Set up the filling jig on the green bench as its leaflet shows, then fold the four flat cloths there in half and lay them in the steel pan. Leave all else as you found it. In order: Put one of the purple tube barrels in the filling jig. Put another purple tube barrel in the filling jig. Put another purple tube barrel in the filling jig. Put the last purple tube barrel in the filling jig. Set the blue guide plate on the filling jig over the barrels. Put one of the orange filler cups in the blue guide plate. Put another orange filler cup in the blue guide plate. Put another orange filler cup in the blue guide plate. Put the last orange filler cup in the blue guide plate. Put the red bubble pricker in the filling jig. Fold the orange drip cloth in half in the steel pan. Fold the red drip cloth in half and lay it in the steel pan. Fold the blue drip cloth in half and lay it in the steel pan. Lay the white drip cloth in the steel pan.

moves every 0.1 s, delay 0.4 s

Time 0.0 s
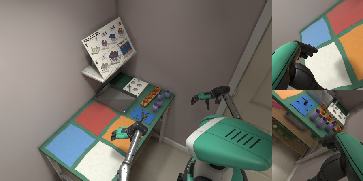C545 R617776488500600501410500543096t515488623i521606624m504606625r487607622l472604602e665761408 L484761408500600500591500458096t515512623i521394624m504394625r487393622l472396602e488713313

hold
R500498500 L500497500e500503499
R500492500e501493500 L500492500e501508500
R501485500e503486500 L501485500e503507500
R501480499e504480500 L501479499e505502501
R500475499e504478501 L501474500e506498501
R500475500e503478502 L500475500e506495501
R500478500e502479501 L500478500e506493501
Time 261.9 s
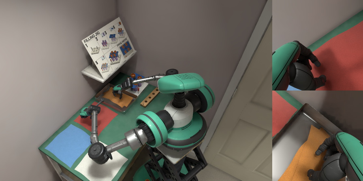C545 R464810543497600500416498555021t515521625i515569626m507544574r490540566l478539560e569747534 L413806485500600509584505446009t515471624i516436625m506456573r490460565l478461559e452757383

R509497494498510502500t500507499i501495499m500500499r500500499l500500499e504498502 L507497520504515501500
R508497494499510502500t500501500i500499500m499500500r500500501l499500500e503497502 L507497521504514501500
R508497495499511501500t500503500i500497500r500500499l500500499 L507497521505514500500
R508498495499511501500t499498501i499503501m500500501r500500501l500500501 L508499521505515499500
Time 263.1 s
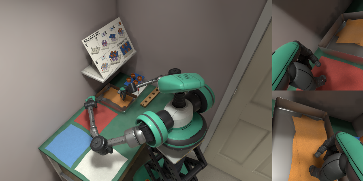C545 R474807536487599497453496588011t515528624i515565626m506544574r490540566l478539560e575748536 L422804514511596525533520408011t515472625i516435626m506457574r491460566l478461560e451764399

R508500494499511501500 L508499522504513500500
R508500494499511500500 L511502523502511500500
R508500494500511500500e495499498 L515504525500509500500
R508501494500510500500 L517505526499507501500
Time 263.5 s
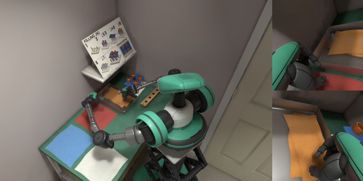C545 R478806534484599499469496595011t515528624i515565626m506544574r490540566l478539560e574749536 L425804524518594529512527404011t515472625i516435626m506457574r491460566l478461560e453766410

R506502495500510499500 L517506527498505501500
R503505497500508496500 L515508524496503502500
R501508499500507495500 L514509520495501503500
R499509499500505495500 L512509515494499504500
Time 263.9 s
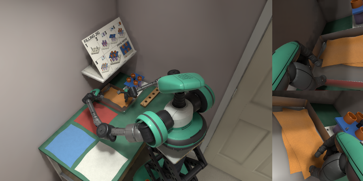C545 R481806531483599501485496599011t515528624i515565626m506544574r490540566l478539560e573750535 L430805535523593527497529404011t515472625i516435626m506457574r491460566l478461560e456766425

R499509500500504494500 L509509512494498505500
R499508500500503495500 L507509510494498505500
R499506500499502496500 L507507508495498504500
R499505501500502497500 L505505506496499503500
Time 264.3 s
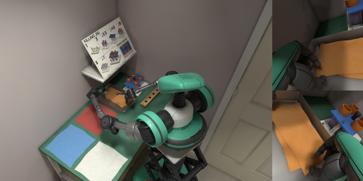C545 R483809530488599503497497600011t515528624i515565626m506544574r490540566l478539560e569751533 L436809545522595521492523403011t515472625i516435626m506457574r491460566l478461560e461764438

R499503500500502498500 L503503504498499502500
L502501502499499501500
hold
hold
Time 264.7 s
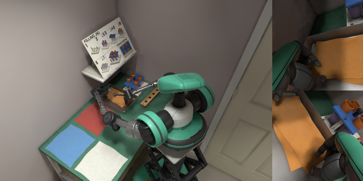C545 R482812530496600502501498600011t515528624i515565626m506544574r490540566l478539560e565752529 L439813548516598513494514401011t515472625i516435626m506457574r491460566l478461560e464762443

hold
R500502500 L500502500499500500500
R500504500500501499500 L500504500498500501500
R501506500500502499500 L501505501498500501500
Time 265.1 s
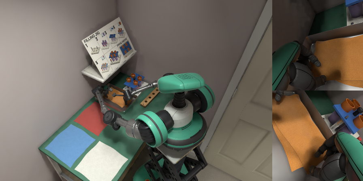C545 R482813530497600503502498600011t515528624i515565626m506544574r490540566l478539560e564753528 L440813549514598511494512401011t515472625i516435626m506457574r491460566l478461560e464761445

R501507500500503499500 L500506501497500501500
R501507500500503498500 L500506502497500501500
R501507500501503498500 L501506502497500501500
R501506500501502499500 L501506501497500501500
R501504500500502499500 L500504501498500501500
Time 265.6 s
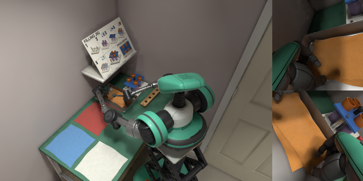C545 R482815531498600503504498600011t515528624i515565626m506544574r490540566l478539560e563753528 L440815549514599509494510401011t515472625i516435626m506457574r491460566l478461560e465761447

R501503499
Ri500501500 Lt499500500i499500500
hold
Rt500499501
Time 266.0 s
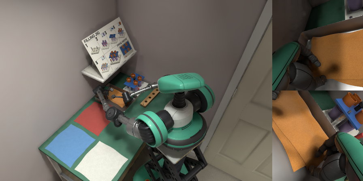C545 R483818531500600503508497600011t515528624i515565626m506544574r490540566l478539560e562755526 L440818550513599504494505400011t515472625i516435626m506457574r491460566l478461560e468759451

Lt499498500i500502500
R500502501t500504500i501495500 Lt500494500i501506500
Rt500505500 Li501506500
Lt500494500i501507500
Rt500504500i500495500 Lt500494500i501507500
Rt500504500i500495500 Lt500494500i501507500
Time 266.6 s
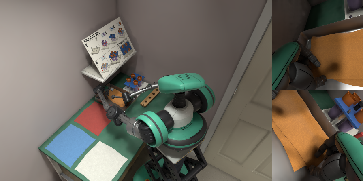C545 R483818530501600503509497600011t515529624i515565625m506544574r490540566l478539560e561755525 L440818550512599504494504400011t515472625i515435626m506457574r491460566l478461560e469758452

Rt500504500i500495500 Lt500494499i501507499
Rt500504500i501494500 Lt500494499i501508498
Rt500504500i501494500 Lt500493499i501508498
Rt500504500i501494499 Lt500497499i500503499
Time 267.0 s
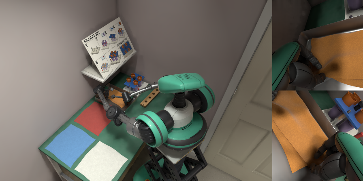C545 R483818531501600503509497600003t515534624i516561626m506544574r490540566l478539560e561755525 L440818550512599504494505400001t515466625i516442626m506457574r491460566l478461560e469758452

Rt499505500i501493498 Lt500491497i501509497m500500499l501500499
Rt499506500i500495499 Lt501485495i502515495m500500497r500500497l501500497
Ri500498500 Lt501482494i503518493
Rt500508497i501492497m500500499r500500499l500500499 Lm500500497
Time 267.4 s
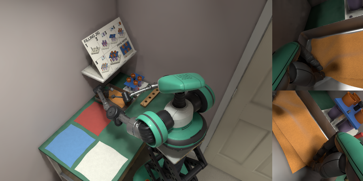C545 R483817531501600503509496600000t516538624i516555626m506544574r490540566l478539560e561755525 L440818550512599504494505400000t515463625i517446626m506457574r491460566l478461560e469758452

Rt501513495i503485495m500500497r500500497l501500497 Lm500500497r500500497l501500498
Rt501518493i503481493 Lm500500497l501500498
Rm500500497r500500497 Lm500500497r499500497l500500498
Rm500500497r500500497l501500497 Lm500500497r499500497l500500498
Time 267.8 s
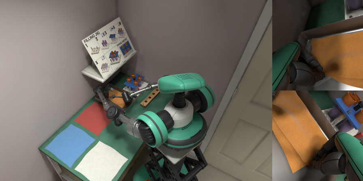C545 R483817531500600503509497600000t515540626i516555627m506544574r490540566l478539560e561755525 L440818550512599504494505400000t515463625i517447626m506456572r491460563l479461557e469758452

Rt503515495m500500497 Lm500500497l500500498
Rm500500497r500500497 Lm500500497r500499498l500499498
Rm500500497r500500497l500500498 Lm500500497r500499498l500499498
R500500500m500500497l500500498 Lm500499498
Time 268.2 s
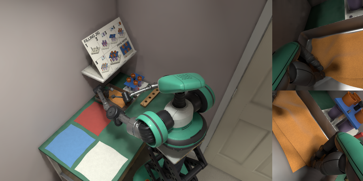C545 R483818531501600503509497600000t514544624i523545624m506544571r490540563l479539557e561755525 L440818550512599504494505400000t516463625i518447626m506456568r491460561l479461555e469758452

Rm500500497r500501497l500500498 Lr500499499l500499499
Rm500500497l500501498 Lm500499499
Rm500500497 Lr500498499l500499499
Rr499501499
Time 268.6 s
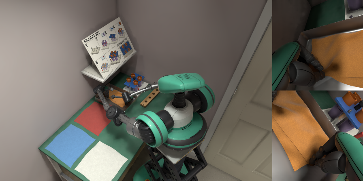C545 R483818531501600503509497600000t512549623i523543623m506544568r490540560l479539554e561755525 L440818550512599504494505400000t516463625i518447626m506456564r490460558l479460552e469758452

Rm500501498l500501499
Rr500501499 Lr499499499
Rr500502499
Rl500501500
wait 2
R500498500500500501500 L500499500501500500500
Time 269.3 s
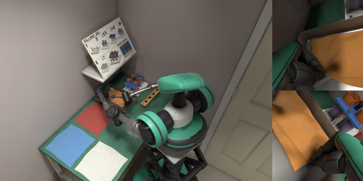C545 R483818531501600503509497600000t512549623i523543623m506546563r490542556l478541551e561755525 L440818550512599504494505400000t516463625i518447626m506455563r490457556l478458551e469758452

R500496501501500502500 L500497500503501499500
R500493501501499502500 L500494501505501499500
R500492500501499502500 L500492502506501499500
R500491500501499503500 L500491501506501498500
R500491501501499503500e504493505 L501491501506501498500
R500493501501499502500 L500492501505500499500
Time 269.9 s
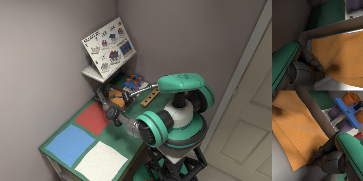C545 R483817531499600504509496600000t512549623i523543623m506546563r490543556l478542551e562755526 L440817550513599506494506400000t516463625i518447626m506455563r489457556l478458551e468759451

R500495500 L500494501504500499500
R500497500500500501500t503494502i494508503m500499502r500499502l501499502 L501497500
Rm500498506r500498505l501498504
R501500500m500498508r500498506l501498506
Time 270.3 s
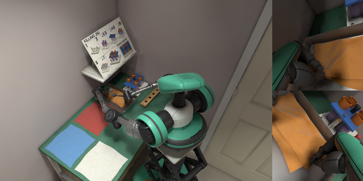C545 R483813531495600505507495600000t512549623i523543623m506546563r490543556l478542551e563753528 L440814551514598514493515401000t516463625i518447626m506455563r489457556l478458551e466761447

Rt505496501m500499507r500499506l500498505
Ri500505502m500500505r500499504l500499504
Rt506497501m500500503r500500503
Rr500500502
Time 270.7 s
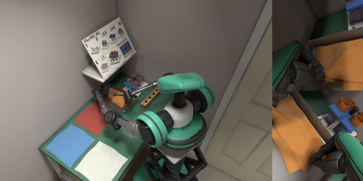C545 R482812531494600505507495600000t509547623i519546624m506544565r490542558l479541553e564752529 L440812551515597518493519402000t516462625i518447626m506455563r489457556l478458551e465762446

Rt506501500i501501501r500500501
Rt505501500m500500498r500500498l501501498
Rt505500500m500500497r500500497
Rt504495501i500506502m500500498r500500499l500500499
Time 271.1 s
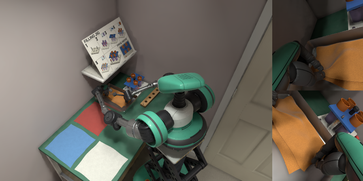C545 R483812531494600505507495600000t508546623i518546624m506543573r490540564l478539558e564752529 L440812551515597517493519402000t516462625i518447626m506455563r489457556l478458551e465762446

Rm500500501r500500501l500500501
Rt504496501i500506502m500500502r500500502
R500500500t504495501i501506502m500500502l500500501
R499501500t503491501i500509502r500500501l500500501
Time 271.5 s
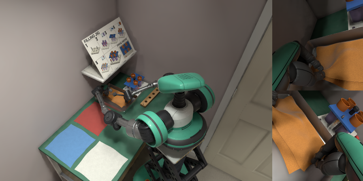C545 R483812531494600505507495600000t509546622i519546624m506543572r490540564l479540557e564752529 L440812551515597517493519402000t516462625i518447626m506455563r489457556l478458551e465762446

R498501500499501499500t502486501i500514501m500500501r500500501
R498502499t501486500i499515500m500500501l500500501
R498502499499501499500t501490500i497512499
Rt501496500i497506499
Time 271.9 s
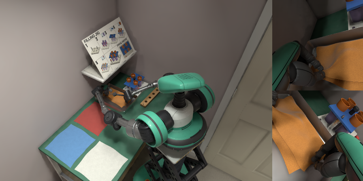C545 R483812531494600505507495600000t511542623i520551626m506543573r490540565l479540558e564752529 L440812551515597517493519402000t516462625i518447626m506455563r489457556l478458551e465762446

R499500500t501499501 L500499500
Ri499499500
R500500500i499499500
hold
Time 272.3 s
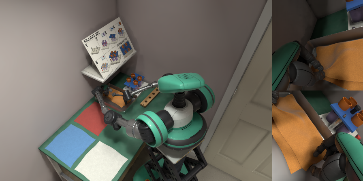C545 R482813531495600504508496600012t513527623i519566626m506543574r490540566l478539559e563753527 L440812551515597517493519402000t516462625i518447626m506455563r489457556l478458551e465762446

Rt501501500i499499499
hold
hold
hold
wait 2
